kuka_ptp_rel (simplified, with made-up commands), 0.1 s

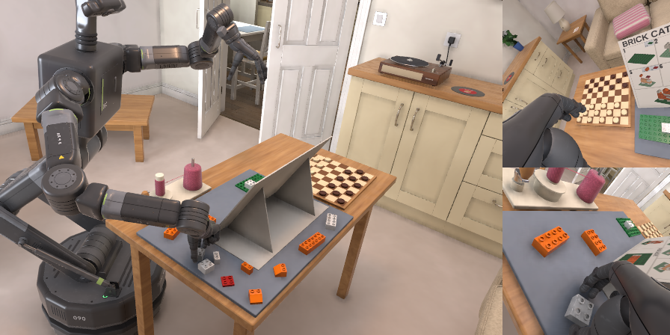R joints 50 60 -42 68 105 -82 -87, 477 -416 32, 0 0 -100, 13 99 0, 45, tips 15 17 124, 24 77 126, 6 77 125, -10 40 66, -22 40 60. L joints 98 23 -52 93 56 -110 52, 558 100 385, 0 0 -100, -100 0 0, 96, tips 15 12 123, 21 -106 124, 4 -106 125, -13 -107 122, -28 -104 102. Torso joints 207. Base. Camera 602 -1256 785, 0 87 -49, 100 4 8

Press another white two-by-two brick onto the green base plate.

R: GRIP(42.0)
R: SET_thumb({thumb_x 0.1, thumb_y 2.9, thumb_z 0.0})
R: SET_index({index_x 0.0, index_y -4.1, index_z 0.0})
R: SET_middle({middle_x 1.1, middle_y -1.2, middle_z 0.1})
